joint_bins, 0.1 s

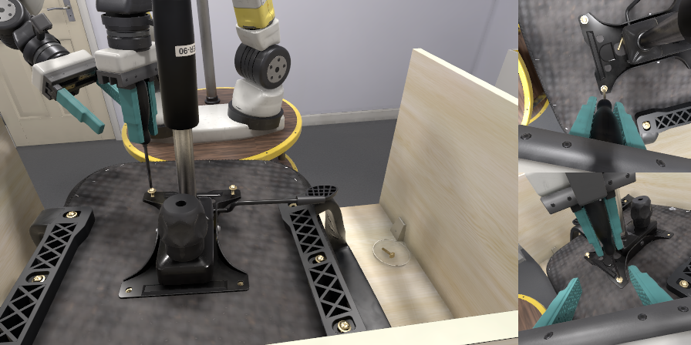R joints -14 -11 -45 137 51 55 -121, 434 -174 369, 47 68 -57, 82 -57 0, 74. L joints -56 21 -24 97 2 64 92, 495 -115 363, 6 -6 -100, 87 -49 8, 27. Camera 1071 21 645, -82 10 -56, 13 99 -2

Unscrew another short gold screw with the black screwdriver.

128 128 128 128 128 128 128 172 135 127 137 127 125 128 89 0
